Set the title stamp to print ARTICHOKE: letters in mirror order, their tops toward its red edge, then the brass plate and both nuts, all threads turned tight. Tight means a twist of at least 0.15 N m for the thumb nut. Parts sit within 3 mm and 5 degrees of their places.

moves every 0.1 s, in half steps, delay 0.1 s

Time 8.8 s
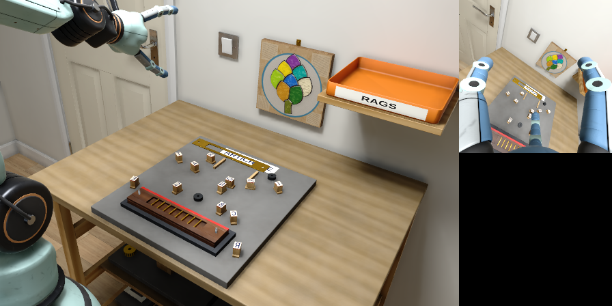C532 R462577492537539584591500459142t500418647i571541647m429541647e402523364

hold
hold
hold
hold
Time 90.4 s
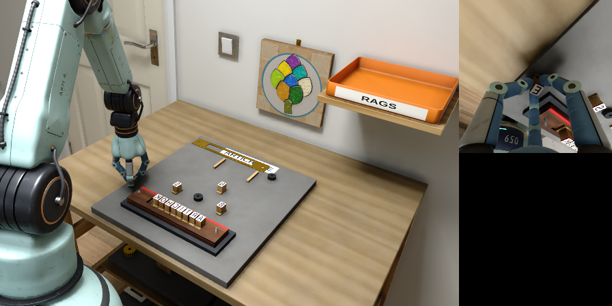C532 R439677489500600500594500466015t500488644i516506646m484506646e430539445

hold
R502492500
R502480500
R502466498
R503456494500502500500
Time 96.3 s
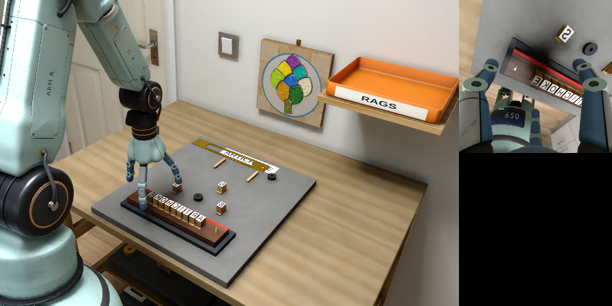C532 R457665465502600497582497443142t500421648i569540648m432539648e433528425

hold
Rt500499500m499501500
Rt500501500
R502498502t500514500i490494500m510494500
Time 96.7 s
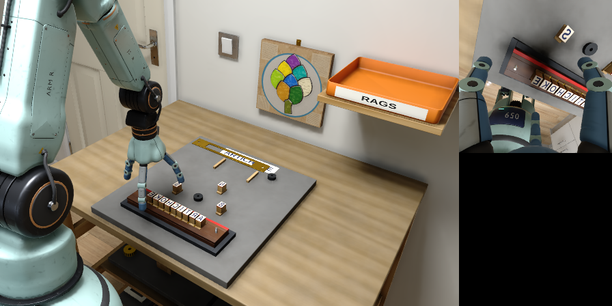C532 R457665465502600497582497443142t500417646i571541647m429541647e433528425

R505496506502496498500i489494500
R507492513506488497500t500512500i490494500m509494500
R510486521510482497500t500507500i491495499m509495499
R515482531512476495500t500506500i490494500m509495500
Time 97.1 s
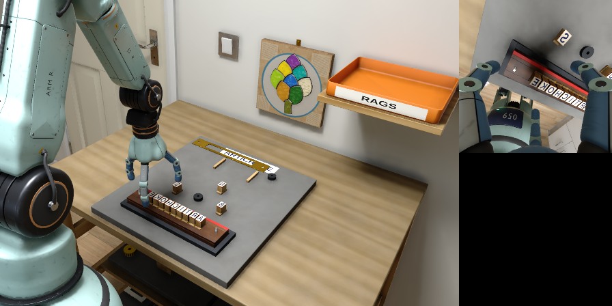C532 R458663468504600502586498449120t500432647i558534647m441534647e432527424

R520478540511468493500t500505500i490494500m510495500
R523476550513460491500t500506500i489494500m510494500
R528478560517456488500t500507500i490494500m510494500
R530482565517454486500t500508500i490494500m510494500
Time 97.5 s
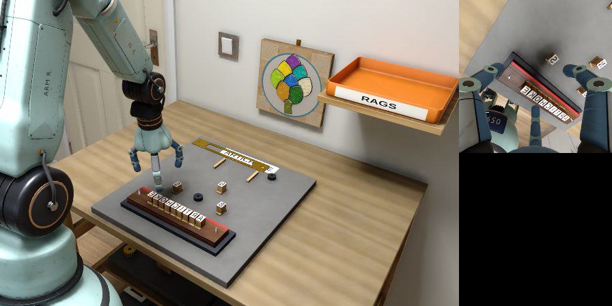C532 R463658479508599514597495475096t500439647i546527647m453527647e432527423

R532486565515454485500t500508500i490494497m510494499
R532490567512454483500t500508500i490494493m510494494
R532494567510456481500t500509500i491495491m510494491
R533496569508458481500t500509500i495497494m505497494
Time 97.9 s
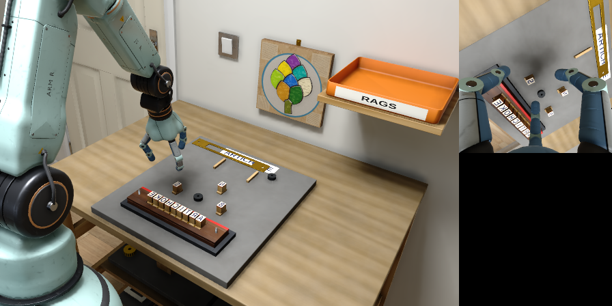C532 R470656492513596525599486505073t500448647i535520642m464521644e435529427

R531496569504458484500t500512494i498499496m503498495
R530498567500458484500t500512491
R532500567500456482500t500504499i497498498m504498497
R533500569498456482500t500499501i499500500m500500499
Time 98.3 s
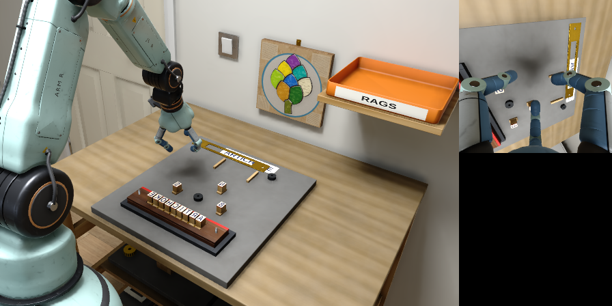C532 R478655509516593532588472539057t500462640i531518637m469518637e439534435

R533500569497458484500t500502497
R531500569497458486500t500504497i497499500m503499500
R533502569495458488500t500502497i501500501m499501501
R533504569491458491500t500500498i501500500
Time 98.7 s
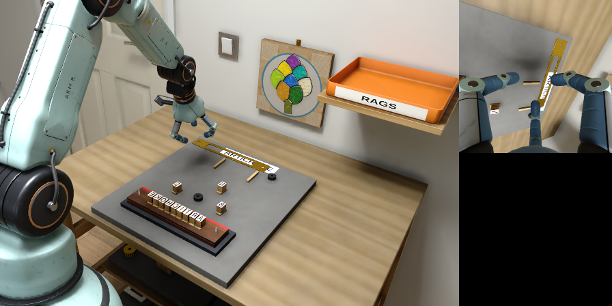C532 R485655524515593533567466566053t500464640i529517637m471517637e443541444

R532506567487456495500t500500498
R530514563484456498500m499500500
R530526557480456500500
R525542548478456504500
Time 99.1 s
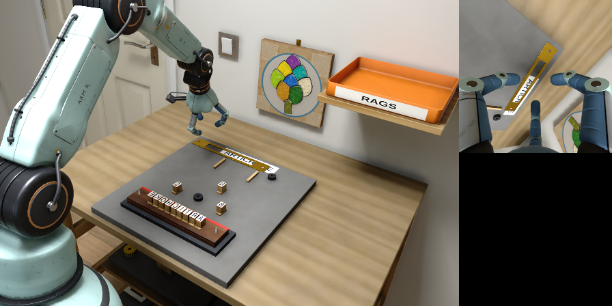C532 R491659537506597525541475588056t500464638i531518637m469518637e451555455

R520558540480458506500
R515564529483462508500
R508558519485470507500
R505546510487478507500
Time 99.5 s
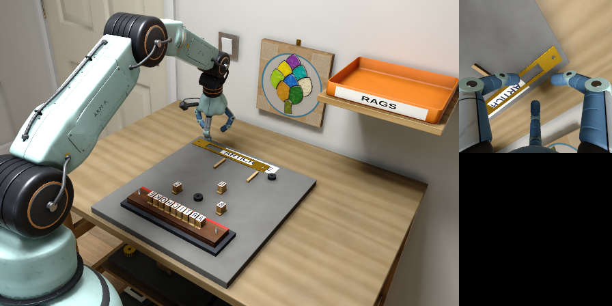C532 R494670543496599512518488598056t500464638i531518637m469518637e458576466

R500534504490486505500
R500520502496494504500
R500506500498498502500
hold
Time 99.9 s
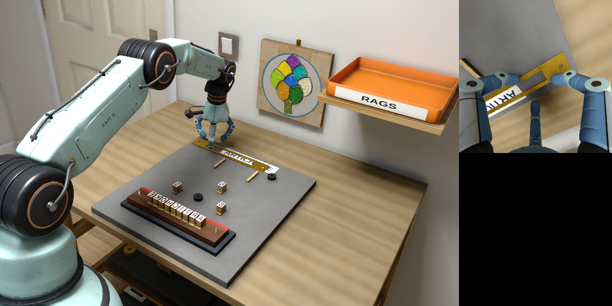C532 R494677544491599506509495599056t500464638i531518637m469518637e460584469

R500500500
hold
R500508500
R500520502502502500500
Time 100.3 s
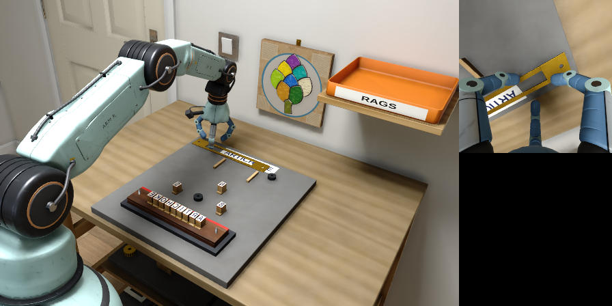C532 R494677544491599506509495599056t500464638i531518637m469518637e460585469

R500528502
R500526502500502500500
R500520502
R500516500
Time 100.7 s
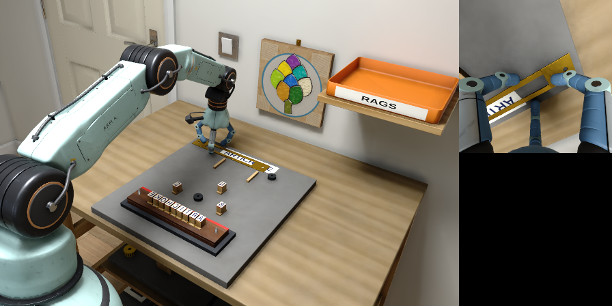C532 R494682544492599506510495599056t500464637i531518637m469518637e460588469

R500518500
Rt500512497i490494496m510494496
Rt500512497m511493496
Ri491495496
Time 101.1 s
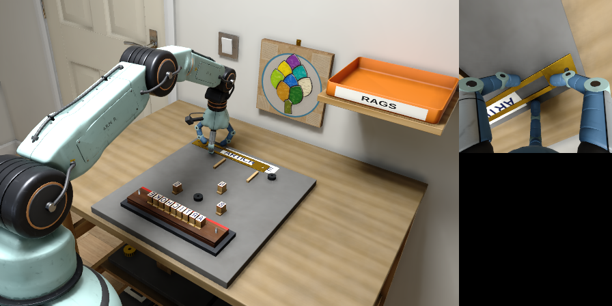C532 R494683544492600506510495599043t500470634i524514635m473516635e460588470

Rt500497502i493496498m497501500
Rt500498502i495497497m502498499
Rt500502500i492496495m507495497
Rt500507499i490495493m511493495
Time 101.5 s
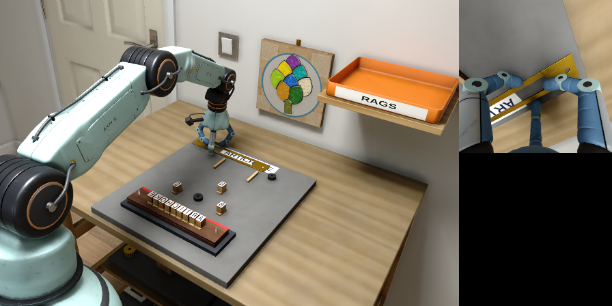C532 R494683544492600506510495599039t500469634i517510631m474516634e460588470

Ri493496495m510493495
Rt500509495i494496497m511492492
Rt500512494i494496499m513489492
Rm513488492
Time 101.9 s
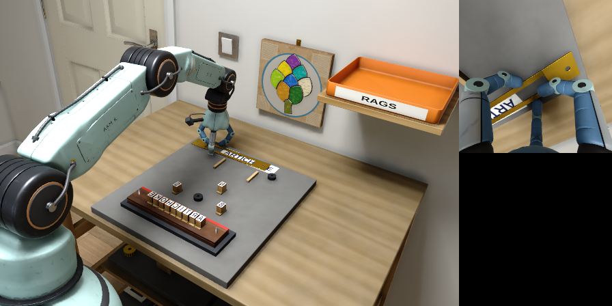C532 R494683544492599506510495599030t500470633i508504626m476519633e460588470

Rt500511495m511487493
hold
R500506502498498496500
R498504504493500487500m510485493
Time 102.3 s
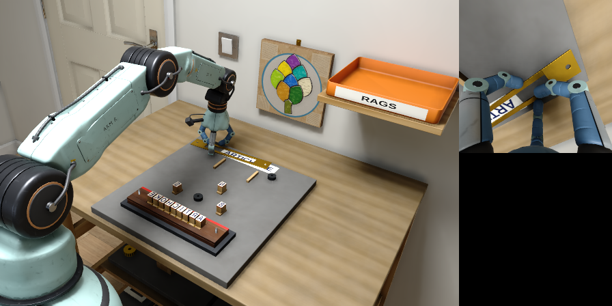C532 R494683544494600504510496599028t500470633i505503626m477519633e460588470

R498502504488500481500
R496502504486500479500
R498498502486500481500m509484493
R498494500489500485500
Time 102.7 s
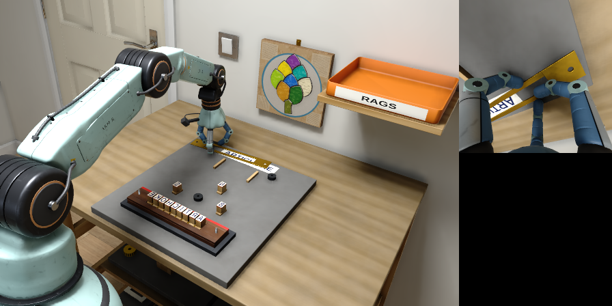C532 R494683544507600495510504599028t500470633i505503626m477519633e455591473

R498490500493500489500
R500484500m508483492
R500474500
R500464498
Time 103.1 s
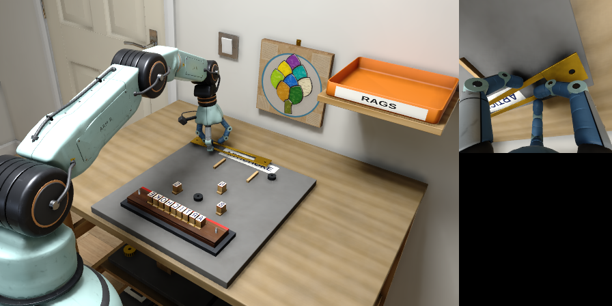C532 R494679544512599492510507599027t500470634i505503625m477518634e454590473

R497458492
R492452481
R484454463i501501501m508483492
R477456444
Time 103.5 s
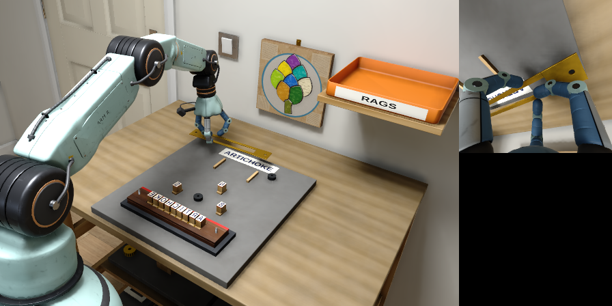C532 R492670538512599493510506599028t500470634i504503625m477518634e452578470

R469466429500502500500
R464478417
R463490409498502500500
R463498409
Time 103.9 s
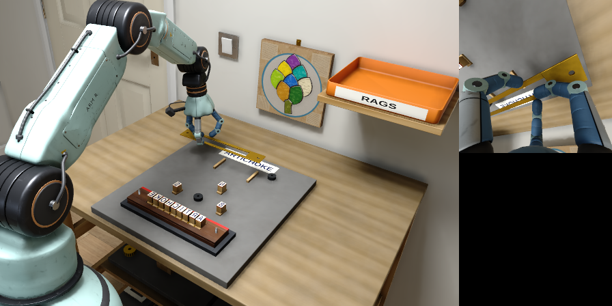C532 R484666520512599493512506599028t500469634i504503625m476517634e447558459

R464500411498502498500
R461500409
R461500407498502500500
R463500409
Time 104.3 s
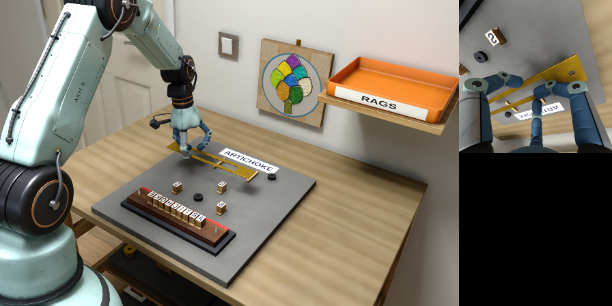C532 R477666503512599493513505599028t500469634i504503625m476517634e442545449

R464500411500502500500
R462500411
R462498411498502500500
R463498409498502500500t500512493i502500501m508483492
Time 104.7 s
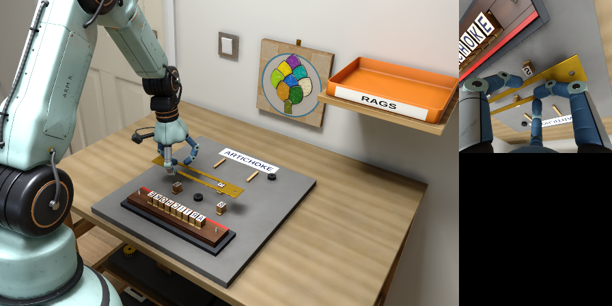C532 R469666483512599494514505599028t500469634i504503625m476517634e437535438

R466500413
R466500421498502498500
R472504436
R480508454498502500500
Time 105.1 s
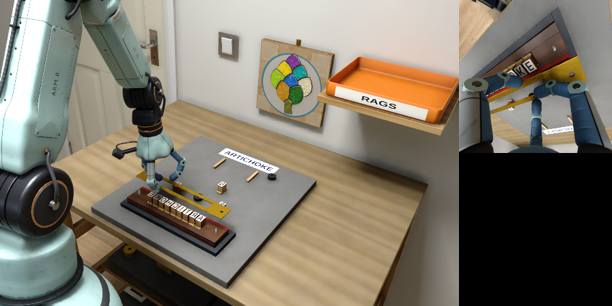C532 R461666465513599493515505599028t500469634i505503626m475517634e433530429

R489512471
R497512486
R498510496
hold
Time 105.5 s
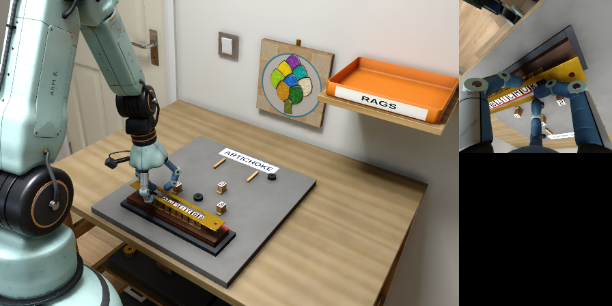C532 R460669462512599493516505599028t500469634i505503626m475517635e434530429

hold
hold
R500498500500496500500
R500496500498494500500
R500498498498496500500
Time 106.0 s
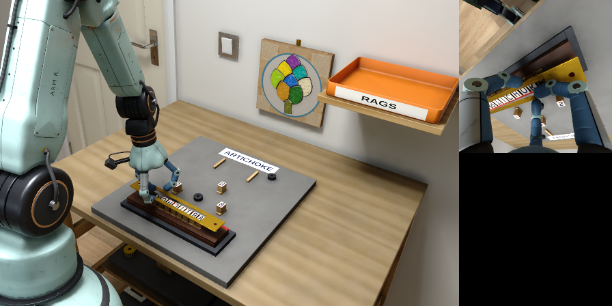C532 R460669462512599493513506599028t500469634i505503626m475517635e434530429

R500500500500498502500
R500502500i502499501
hold
R500500500500500500500
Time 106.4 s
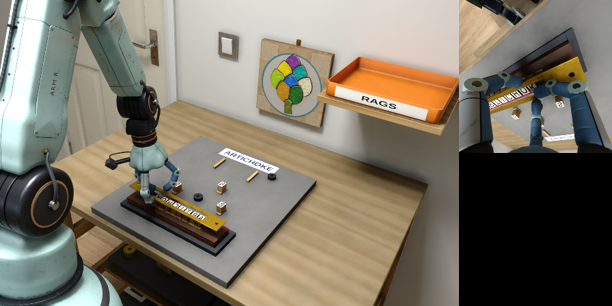C532 R460669462511599493512505599029t500469634i505503626m475517635e434530429

hold
hold
R500498500502500500500
hold
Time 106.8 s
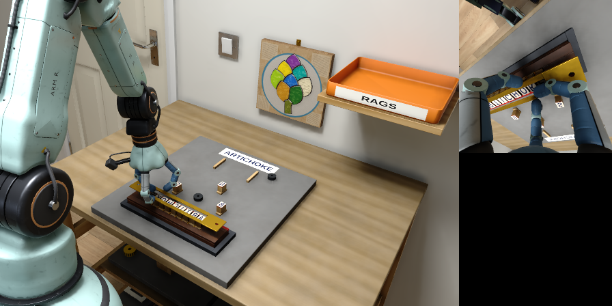C532 R460669462510599494512505599029t500469634i506502626m475517635e434530429

R500500500502500500500
R500500500502500502500
R502500498502500504500
R502502498502500504500
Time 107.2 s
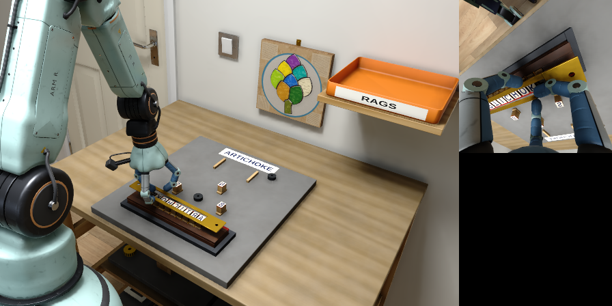C532 R460669462509600496512503599029t500469634i506502626m475516635e434530428

R502502500502500504500
R500502500502500504500
R500502498502500504500
R502502498502500504500
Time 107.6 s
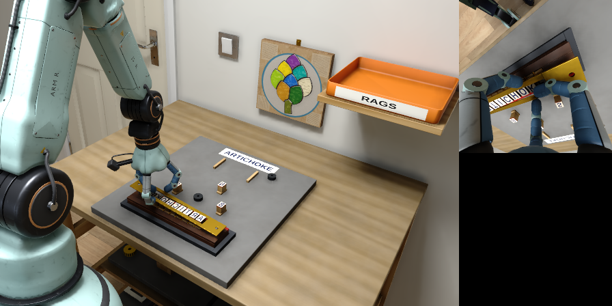C532 R460670462505600498512501599029t500469634i506502626m475516635e435530428

R502500500502500502500
hold
hold
R500500500502500502500
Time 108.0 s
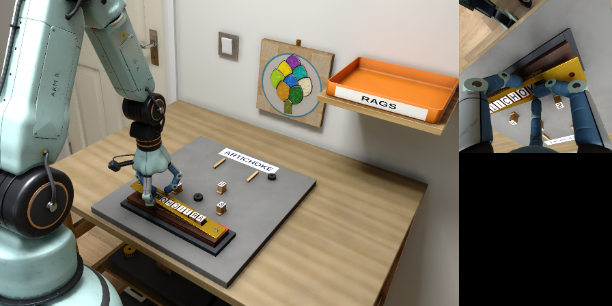C532 R460670462504600499512500599029t500469634i506502626m475516635e436530428

R500500498507500505500
R500502498509500511500
R502502498512500519500i499501500
R504502498516500525500
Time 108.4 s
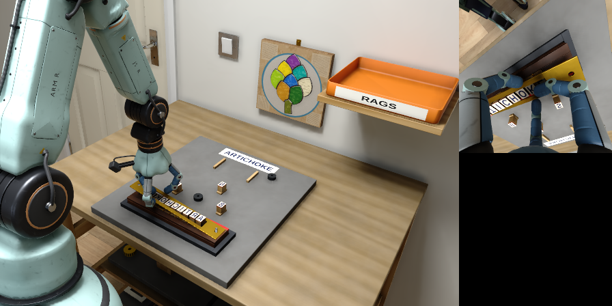C532 R460670462496600506513495599029t500469634i507502626m475517635e438530427

R504502498518500524500
R504504498518500524500
R502504498516500525500
R504504498516498525500
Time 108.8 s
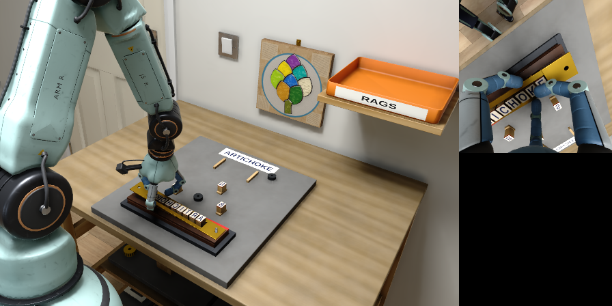C532 R460671462480596518515485598029t500470634i506503626m475517635e446532427

R504504500516498523500
R504506500514500519500
R504506498512500517500
R502504498507500509500
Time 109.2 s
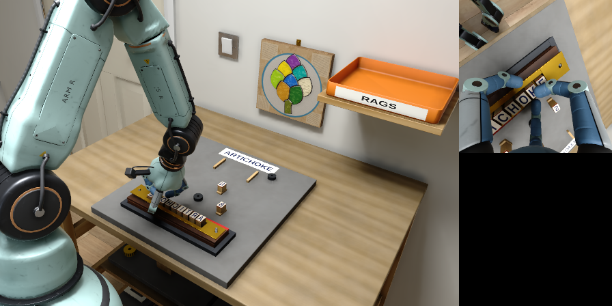C532 R460672462465589528517477596029t500470634i506503626m474516635e454536428

hold
hold
R500500500500500502500t500509496i500501500m510491493
Rt500503499i500501500m503496498
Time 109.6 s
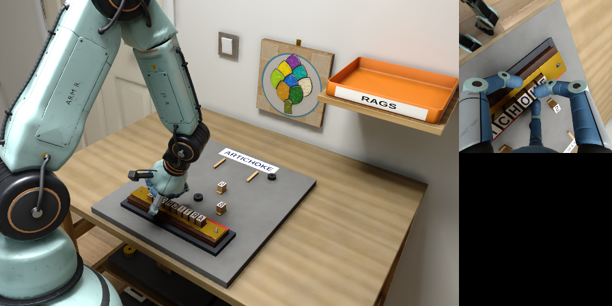C532 R460672462462588530518475595029t500470634i506503626m474516635e455536428

R500500500t500499501i501500500m499500501
Rt500497504i503501500m497501504
Rt500494507i505502500m495503507
Rt500494507i520511508m493504508
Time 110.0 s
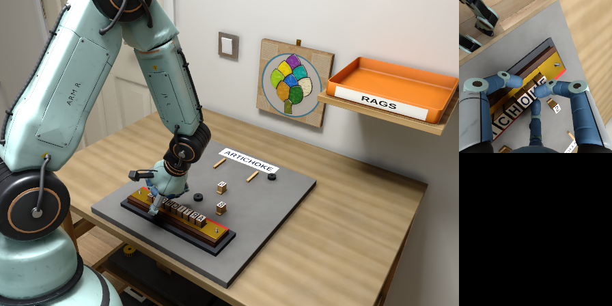C532 R460672462462587530518475595032t500468636i507504626m472517637e455536428

Rt500494503i522513512m496502502
Rt500495500i520512511m494502501
Rt500494498i512507506m493502500
Rm493502501
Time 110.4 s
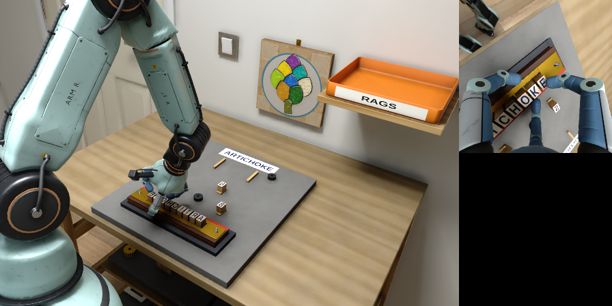C532 R460672462462588530518475595054t500464638i530517638m471518639e455536428

Rt500494499i503502501m492502501
Rt500498497m491502502
Rt500499497m491502502
R500496500t500502500m491502503
